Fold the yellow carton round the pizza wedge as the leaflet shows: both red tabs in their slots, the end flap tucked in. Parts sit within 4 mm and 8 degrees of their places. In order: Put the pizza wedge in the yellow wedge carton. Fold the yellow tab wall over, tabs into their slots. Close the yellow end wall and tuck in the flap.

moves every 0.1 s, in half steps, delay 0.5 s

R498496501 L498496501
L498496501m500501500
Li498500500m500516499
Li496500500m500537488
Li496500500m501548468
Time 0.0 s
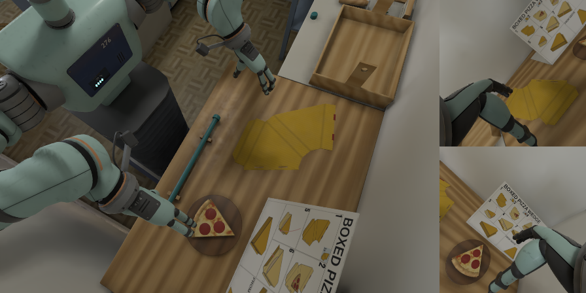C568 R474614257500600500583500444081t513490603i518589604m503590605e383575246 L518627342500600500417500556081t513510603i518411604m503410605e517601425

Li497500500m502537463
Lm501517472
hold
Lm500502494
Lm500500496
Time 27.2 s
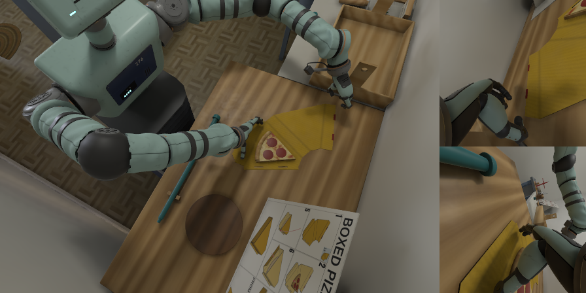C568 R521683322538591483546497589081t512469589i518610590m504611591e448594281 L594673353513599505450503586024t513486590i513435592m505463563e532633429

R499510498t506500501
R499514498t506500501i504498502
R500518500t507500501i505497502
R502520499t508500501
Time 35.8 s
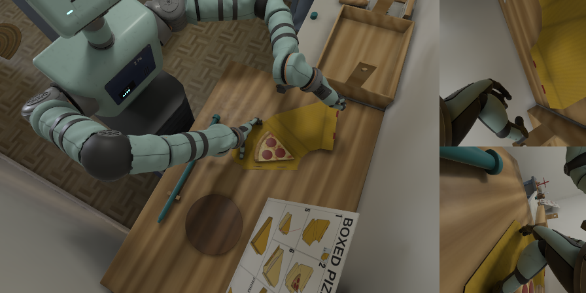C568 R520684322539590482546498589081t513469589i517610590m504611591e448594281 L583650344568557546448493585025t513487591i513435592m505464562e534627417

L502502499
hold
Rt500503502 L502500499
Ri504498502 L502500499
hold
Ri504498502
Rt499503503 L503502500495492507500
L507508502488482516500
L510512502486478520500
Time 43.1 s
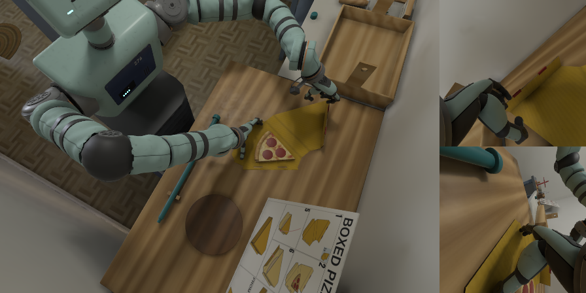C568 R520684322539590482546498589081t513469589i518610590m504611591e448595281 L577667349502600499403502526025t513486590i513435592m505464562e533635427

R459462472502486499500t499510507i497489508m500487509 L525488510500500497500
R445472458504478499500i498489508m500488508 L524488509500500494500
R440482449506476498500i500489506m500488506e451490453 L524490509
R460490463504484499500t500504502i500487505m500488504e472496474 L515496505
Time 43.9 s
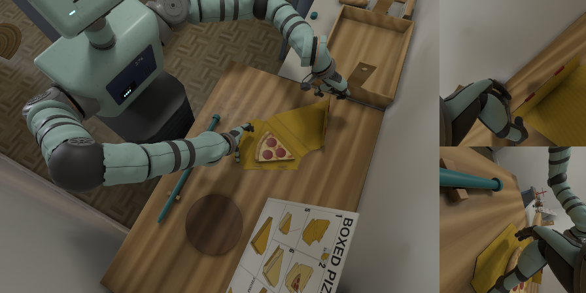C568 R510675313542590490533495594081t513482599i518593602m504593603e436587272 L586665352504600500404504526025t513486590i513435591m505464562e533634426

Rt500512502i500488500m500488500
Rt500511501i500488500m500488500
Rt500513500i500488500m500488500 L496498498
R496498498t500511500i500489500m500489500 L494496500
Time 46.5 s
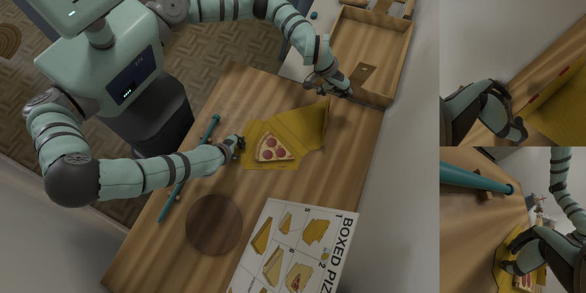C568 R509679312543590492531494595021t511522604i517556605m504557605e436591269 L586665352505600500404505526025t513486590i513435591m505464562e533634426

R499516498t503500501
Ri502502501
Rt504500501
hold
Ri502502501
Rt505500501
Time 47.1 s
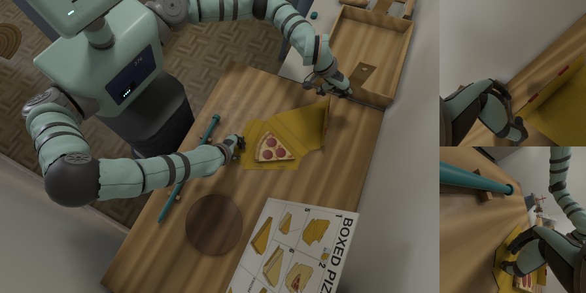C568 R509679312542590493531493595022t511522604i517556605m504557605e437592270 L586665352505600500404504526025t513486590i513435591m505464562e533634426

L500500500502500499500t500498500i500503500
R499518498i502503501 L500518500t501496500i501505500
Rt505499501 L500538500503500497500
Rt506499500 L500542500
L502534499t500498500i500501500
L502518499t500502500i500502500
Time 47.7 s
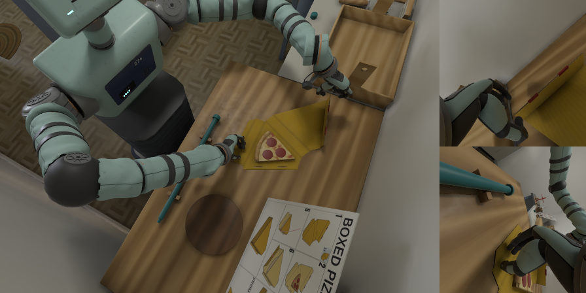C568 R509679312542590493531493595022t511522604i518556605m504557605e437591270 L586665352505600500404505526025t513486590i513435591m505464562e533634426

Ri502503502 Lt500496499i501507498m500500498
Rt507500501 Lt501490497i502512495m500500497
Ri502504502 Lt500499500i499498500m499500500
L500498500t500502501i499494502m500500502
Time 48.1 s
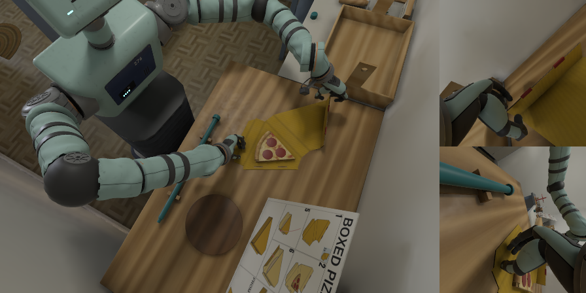C568 R509679312542590492531494595022t511522604i518556605m504557605e437591270 L586673352506600502404505526019t514483590i514440592m505464562e532638426

Ri502505501 Lm500500502
Rt507500500i502505501 L502498499
Ri502506501 L504498499
Rt508500500
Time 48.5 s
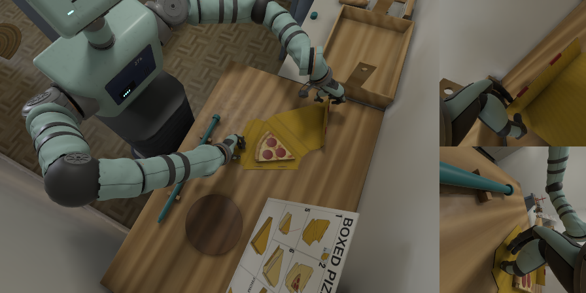C568 R509679312543590493531493595022t512521605i518555605m504557605e437592269 L586674352506600502404505526009t514477589i515448589m505464560e532639426

hold
hold
Lt501495500i501505500
Ri502506501
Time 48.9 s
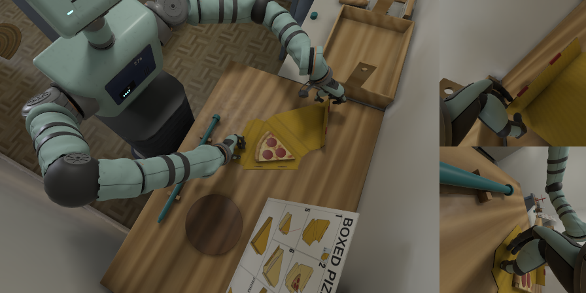C568 R509679312543590493531493595022t512522605i518556605m504557605e437592269 L587674352506600502404505526017t514481591i514440592m505464562e532639426

Li500505500
Li500505500
Rt509499500i501506501 Li500505500
Lt500498500i501505500
Lt500497500i501505500
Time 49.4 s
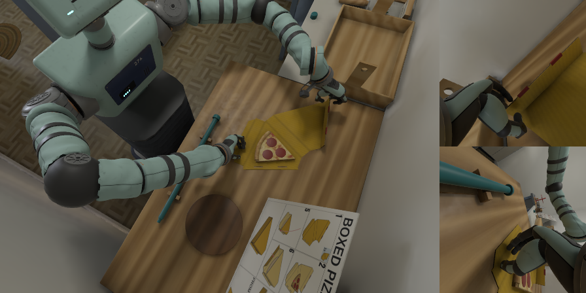C568 R509679312543590493530493595022t512522605i518556605m504557605e437592269 L587674352506600502404505526012t514478591i515443592m505464562e532639426

R499518498 Lt500497500i501505500
Lt500497500i501505500
Ri501506502 Lt500497500i500505500
Rt510499501 Lt500496500i500505500
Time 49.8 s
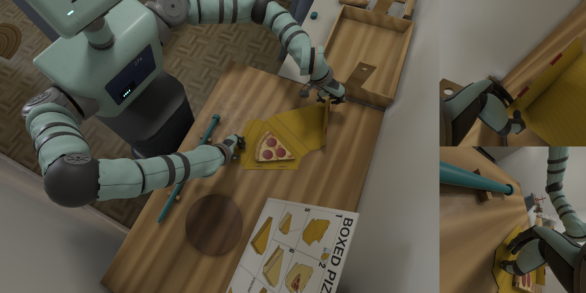C568 R509679312543590493531493595022t512522604i518556605m504557605e437592270 L587674352506600502404505526007t515476591i515449592m505464562e532639426

Ri501507502 Lt500496500i499500500
Lt500496500
Lt500495499i500498499
Ri501507501
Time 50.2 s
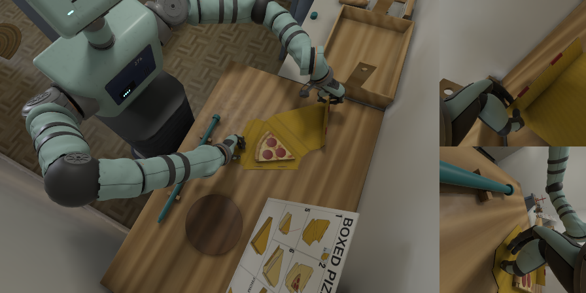C568 R509679312543590493530493595022t512522604i518556605m504557605e437592270 L587674352506600502404505526001t515472591i516454592m505464562e532638426

Rt510498500 L500500500t500500499i500501500
Lt500498498i501505498m500500499
Lt501495497i502508496m500500497
Lt501492495i502509494
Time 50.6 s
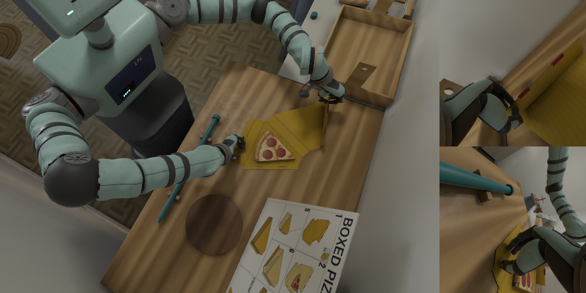C568 R509679312543590493530493595021t512523605i518556605m504557605e437591270 L587674352506600502404505526000t515468591i516454592m505464562e532638426

Li501508495m500500497
Rt511498501 Lt501492495m500500497
hold
Lt501492496m500500497
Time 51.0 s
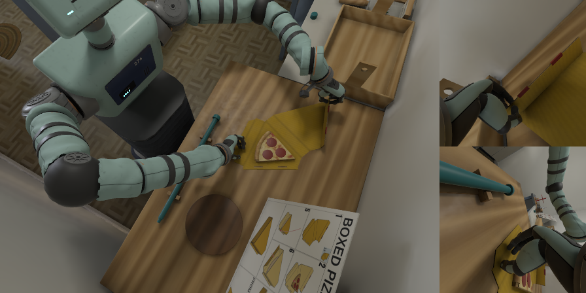C568 R509679312543590493530493595022t512522604i518556605m504557605e437591270 L587674352506600502404505526000t515467590i516455592m505464561e532639426

hold
Rt511497500
Lm500500498
hold
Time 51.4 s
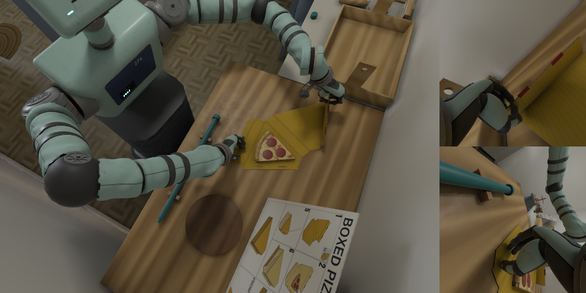C568 R509679312543590493530493595021t512523604i518557605m504557605e437591270 L587674352506600502404505526000t515467590i517456591m505463557e532639426

L492480494496506495500
Ri501508502 L480448486488516486500m500499498
Rt512497501 L472428480486524481500
L467426478486526481500
Ri500508502 L465430475486528483500
L462436472488532486500
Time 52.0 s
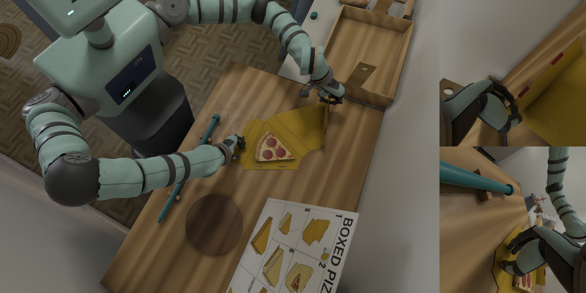C568 R509679312543590493530493595022t512522604i518556605m504557605e437591270 L587673352508600501404507527000t515467590i517455592m505463554e532638427

L457442469489534488500
L452448463494536490500e500482506
Rt511496501 L448456458496536493500
Ri501507501 L443460456499536493500
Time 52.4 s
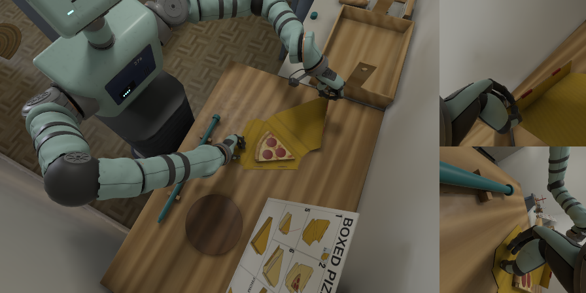C568 R509679312543590493530493595021t513523604i518557606m504557605e437591270 L580657347521597487413524543000t515467590i517455592m505462553e531634433

L439466455503536495500
Rt511495501 L438472453507536496500t501490494
Ri501506500 L441480453509536498500
Rt510494501 L441488453511536498500
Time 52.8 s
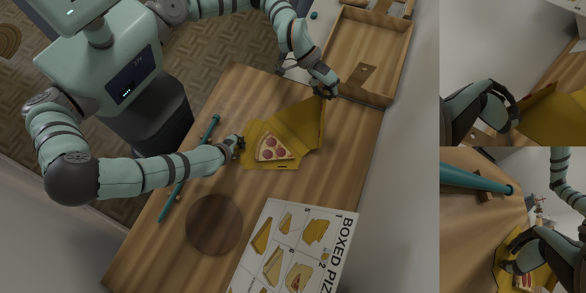C568 R509679312543590493530493595022t513523604i517557606m504557605e437591270 L571647340524594477427533560000t516468591i517455592m505462553e531631435

Rt510493501i501505500 L437496452510534496500
Ri501503500 L433504447508532493500
Ri501501500 L431516446508530493500
Rt510493501 L433526447509528498500
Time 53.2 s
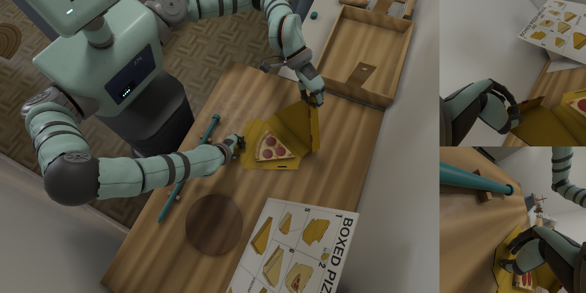C568 R509679312542590493530494595021t513524604i517558606m504557605e437591270 L557640328521594474451533580000t516468591i517455592m505462553e533629429

Rt510492501i501500501 L435536450513524499500
Ri501499501 L438546453514522501500
Ri501498500 L442552455514518504500t501489493i500507497
L449560460514510504500
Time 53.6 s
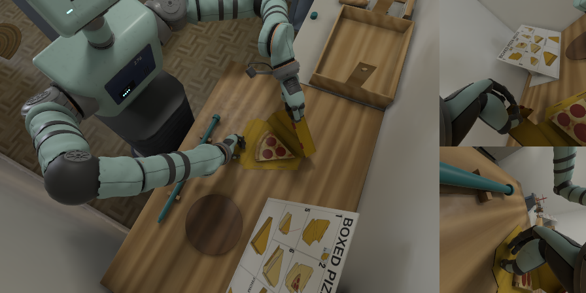C568 R509679312542590492531494595023t513523604i518561605m504557605e437591270 L544640319520595475470530591000t516468591i517456591m505462553e534629422

Ri500498500 L457562466514506501500
Rt509492501i500497500 L466560474514502501500
L473556481514500498500
Ri500496500 L480552486514498495500
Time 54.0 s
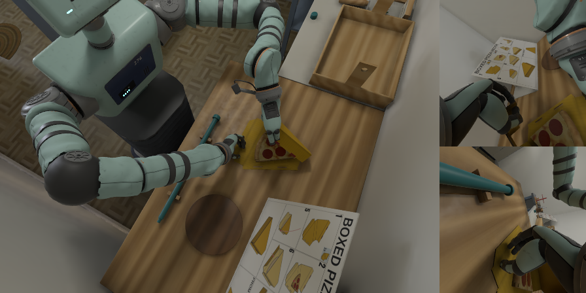C568 R509679312542590493530494595023t513522604i518560606m504557605e437591270 L529651307515597482489520597000t515468591i517456591m505462552e534633407

L485548489516498494500
Ri500496499 L488548489517498496500
L491542492519498494500
Rt509494501i501496499 L490532495517496496500
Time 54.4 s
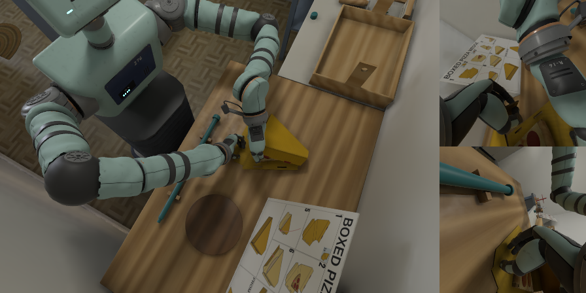C568 R509679312542590493530494595024t513522604i518559606m504557605e437591270 L521664302515599493491509599000t515467591i516456592m505462552e532638397

Ri501496499 L489520496513496497500
Rt508493502 L483508496507500499500
L486502496
Rt507493502 L492500499
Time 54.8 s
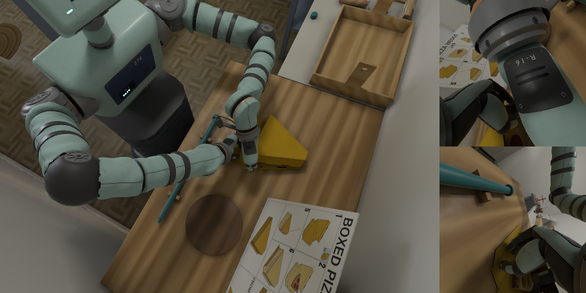C568 R509679312542590493530494595023t513522604i518558605m504557605e437591270 L518675300520598506490496599000t514467591i516457592m505461552e529639390

Lt503489493
Ri500498500
Rt507491501
L501488504494500508500
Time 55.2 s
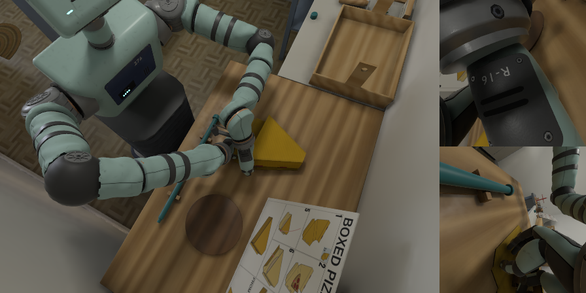C568 R509679312542590492531494595021t513523604i518556605m504557605e437591270 L516677299522597513488489599000t514467591i516457592m505461552e528639386

L505466506486500520500
Rt506491502i500499501 L509452508480500528500
Ri499500501 L512448511478500533500
L515450514478500533500
Ri500502500 L516450512478500533500
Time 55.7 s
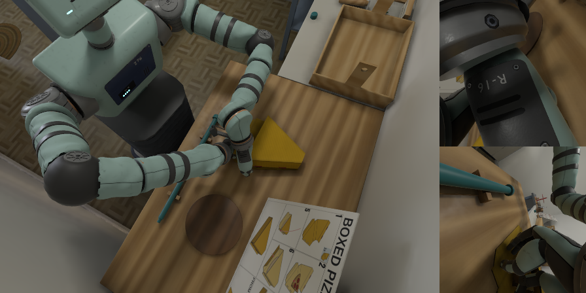C568 R509679312542590492531494595021t513523604i518555605m504557605e437591270 L516677299521597513488490599000t514467591i516456592m505461552e528639386

L520452514478500533500
L524452516478500533500
Rt506491501i500502500 L529454518477500531500
L530456519477500531500
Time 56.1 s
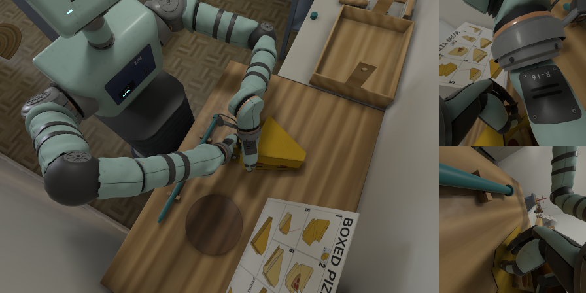C568 R509679312542590493530494595021t512522605i517554605m504557605e437591270 L517667300502600499489501599000t514467591i516456592m505461552e531638395

Ri501503501 L531458521478500533500
L534460524478500533500
L537464524478500533500
Ri501504501 L538468525477500531500
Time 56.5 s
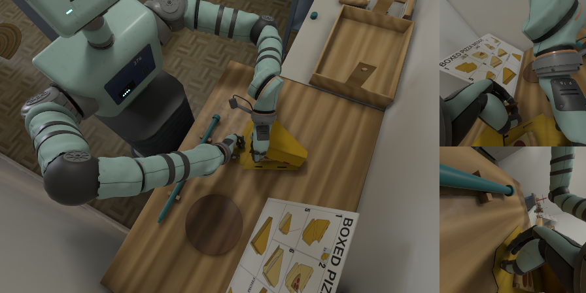C568 R509679312542590492530494595021t512523605i517555605m504557605e437591270 L520658302482597485487512598000t514467590i516456592m505461552e532640401

L539470527477500531500
Ri501505501 L541472528479500531500
L543474528479500531500
L545478530477500531500t504489493i501506498
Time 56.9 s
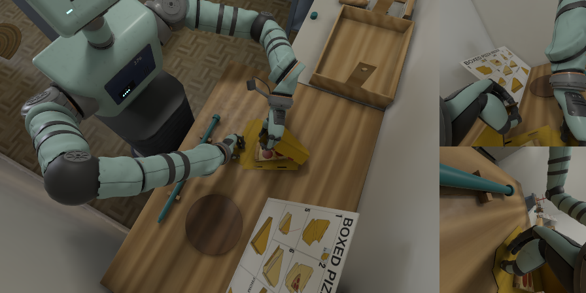C568 R509679312542590492530494595021t512522604i518555605m504557605e437591270 L526648307459585468482526595000t514467590i516457592m505461552e532644411

Ri501506501 L546482531477500531500
L546486531478500533500
L546490531478500533500
Rt505491502i501506502 L547492533477500531500
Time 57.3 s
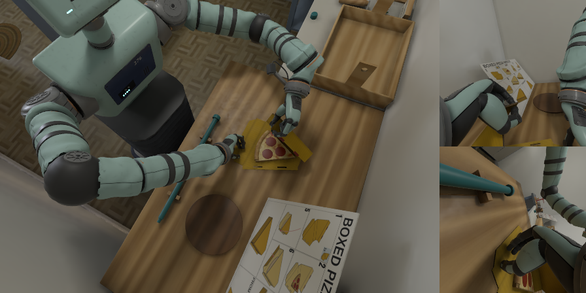C568 R509679312542590492531494595021t512522604i518555605m504557605e437591270 L534641312441568456475536590000t514467590i516457592m505461552e530650415

L538494525483500523500e488528486
Ri501507502 L518498511492500512500
Lt503490493i501505497
Ri501508501 L500498500t503491494i501504498
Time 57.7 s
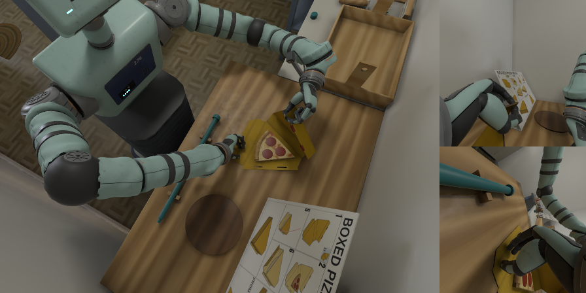C568 R509679312542590492531494595021t512523604i518555605m504557605e437591270 L543637319428545447466544583000t515467591i516456592m506461552e528656416

hold
Ri501508501 Lt502492495i500503498
Rt504490501i501508501 Lt501496498i500502499m500500501
Lt499500500i500501500m500500501
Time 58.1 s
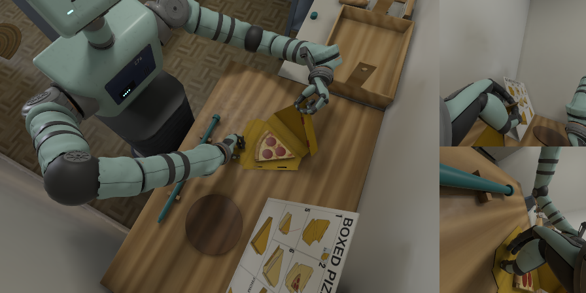C568 R509679312542590492531494595021t512523605i518555605m504557605e437591270 L549636323423530443460547579000t515467591i516457592m506461552e526660414

Lt500501500i500499500m500500501
Rt504490501 Lt500501499i500498500m500500499
Lt501502499i500497500m500500499
Lt500503499i499496500m500501500
Ri501508502 Lt500509500i499490500m500501502
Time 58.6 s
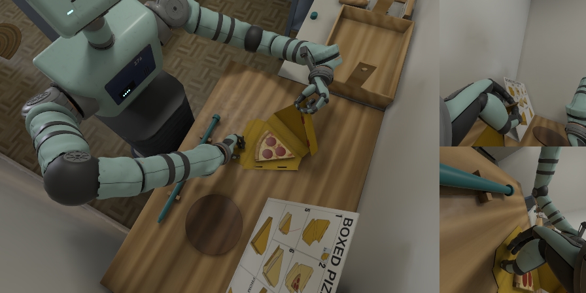C568 R509679312542590492531494595021t512523604i518556605m504557605e437591270 L549636323423530443460547579000t515468591i516456592m506461552e526660415

Lt499513500i499488499m500502505
Lt499510501m500501507
Lt499503500i499495500m500501510
Ri501509502
Rt504491502 Lm499500508
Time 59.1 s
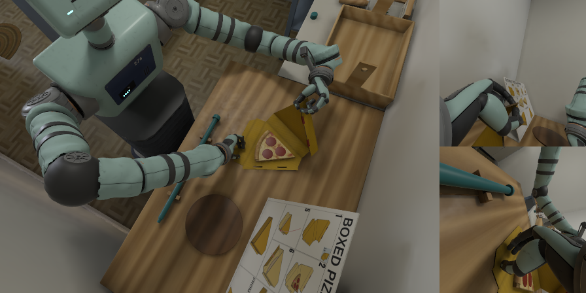C568 R509679312542590493530493595022t512522604i518556605m504557605e437591270 L549636323423530443460547579002t515472590i515452592m506461552e526660415

Lm500500501
Lm500500499
Ri501510502
Lm500500498
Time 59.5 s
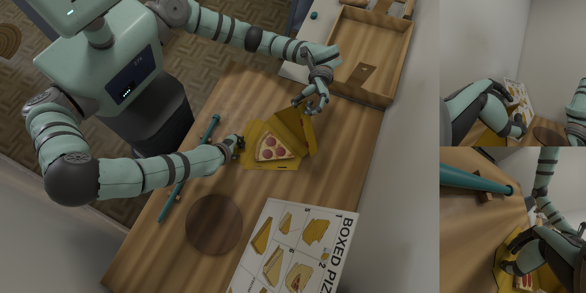C568 R509679312542590493530493595022t512522604i518556605m504557605e437592270 L549636323423530443460547579017t514481591i514442592m506463561e526660415

hold
R500508497
R501492502i502510501
R510482515500502503500
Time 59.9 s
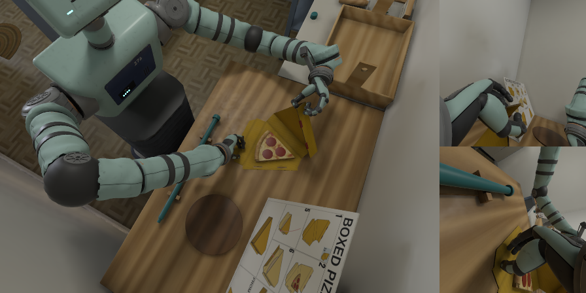C568 R509679312542590493530493595021t512523604i518556605m504557605e437592270 L549636323423530443460547579016t514480591i514441592m505463564e526660415

R521482530499508508500i500498499
R530488543501512513500t498505499i499493499
R539494548502512514500t497507499i499492499
R543498550502512517500t497507499i499495499
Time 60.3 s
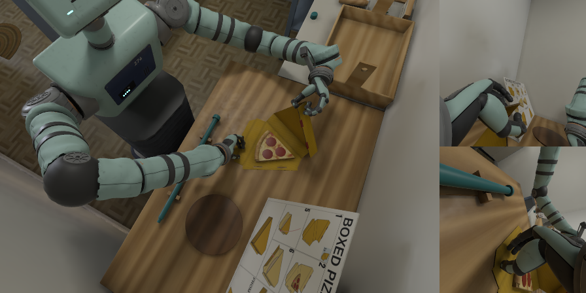C568 R509679312542590493530493595025t513521605i518561607m504557605e437590270 L549636323423530443460547579016t514480590i514441592m505463562e526660415

R543500550502512517500
R539502538501512513500
R530506522499508508500
R519506507500504503500t500501500
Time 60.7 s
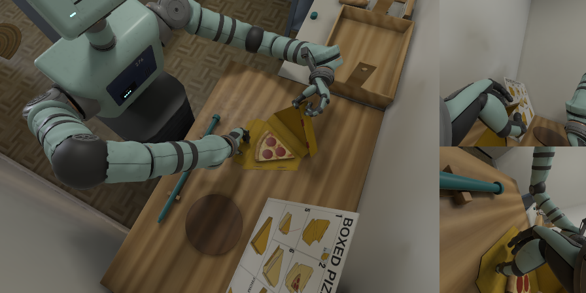C568 R515677319534593491537495593030t515516606i518560606m504557605e445586284 L549636323423530443460547579016t514480590i514441592m505463562e526660415

R512508495
R506506492
R505502493500502500500
R503498495500504500500
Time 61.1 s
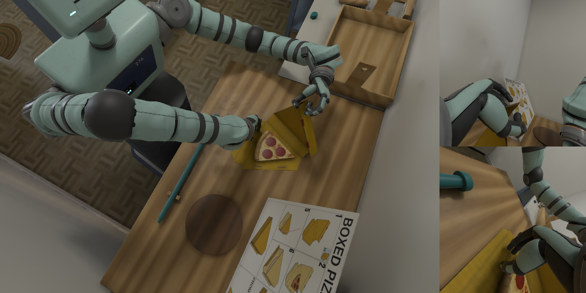C568 R524678328522597489545500589023t513521605i518557605m504557605e453586301 L550636323423529443460547579016t514480590i514441592m505463562e526660415

R505498496500506500500
R505500496500508500500
R503498497499508498500
R500498497
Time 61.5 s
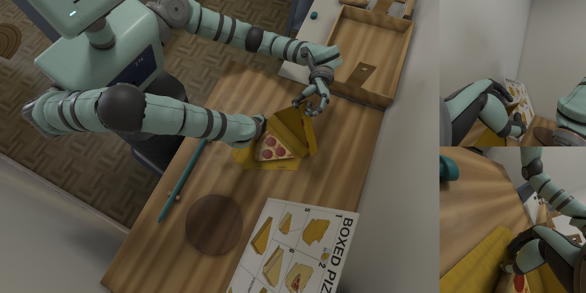C568 R527679328521597489546500589023t513522605i518557605m504557605e454588302 L549636323423530443460547579016t514480590i514441592m505463562e526660415

L497498500
hold
Rm499500500
hold
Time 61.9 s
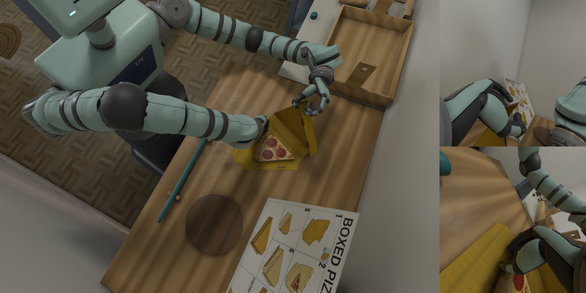C568 R528679327520597488549500587022t513522605i518557605m504557605e455588303 L549636323423529443460547579016t514480590i514441592m505463562e526660415

hold
R499498498502498499500
R499496498m500499500 Lm500501501
R491492505500498500500i500500501
R481488509500496500500
R468484496499494496500m501500500
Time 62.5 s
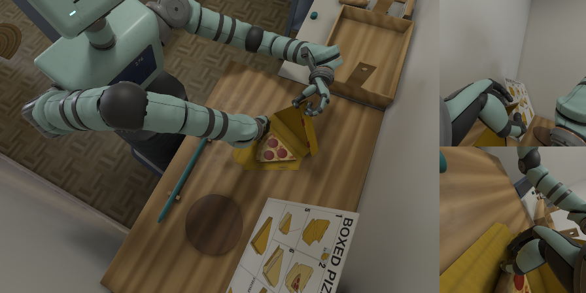C568 R529679327521597487551500586023t513522605i518557605m503557605e455588303 L549636323423530443460547579016t514480590i514441592m505463562e526660415

R456484477499490490500
R446484459500486484500i500500499 Lm500500499
R440484446499482480500
R437486440499480480500
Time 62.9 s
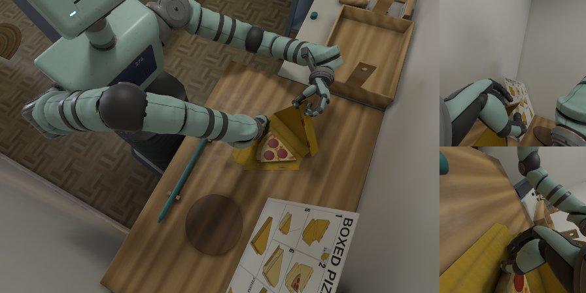C568 R527678328521597488549500587022t513522605i518557606m503556605e454587302 L550636323423529443460547579015t514480590i514441592m505464563e526660415

R442486442498482483500
R464492465499488490500
R485496489
hold
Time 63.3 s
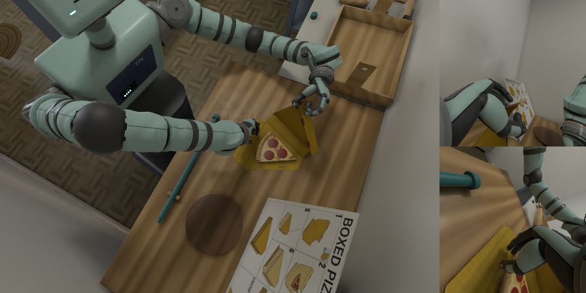C568 R517675320533594490540496592022t513522605i518557605m504556605e444584284 L549636323423530443460547579015t514480590i514441592m505464563e526660415

hold
hold
Lm500499500
R497502500
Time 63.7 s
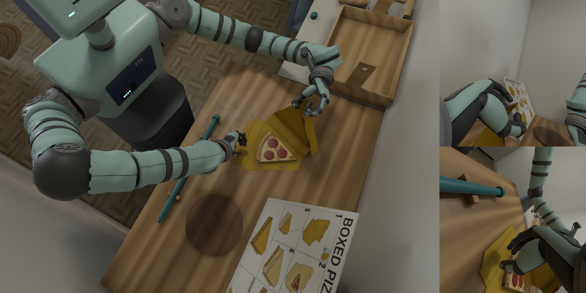C568 R510673312542590493531493595022t513522605i518557605m504556605e436586272 L549636323423530443460547579015t514480590i514441592m505464562e526660415

R497512500
R497520500
R499522498500498500500
R499520498
